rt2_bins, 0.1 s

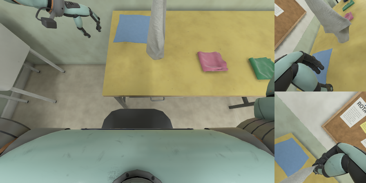R 501 -67 1254, 13 -1 -99, 99 -1 13, 0, tips 12 37 104, 19 40 105, 3 40 106. L 482 184 1044, 6 -7 -100, -63 77 -9, 36, tips 13 -15 104, 18 -64 105, 3 -64 105. Base. Head 0 63. Camera 125 2 1325, 32 0 -95, 0 -100 0

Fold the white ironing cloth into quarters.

0 128 128 128 128 128 128 255 128 128 128 128 128 128 128 128 128 128 128 128 128 128 128 141 128 128 128 128 128 128 128 128 128 128 128 128 128 128
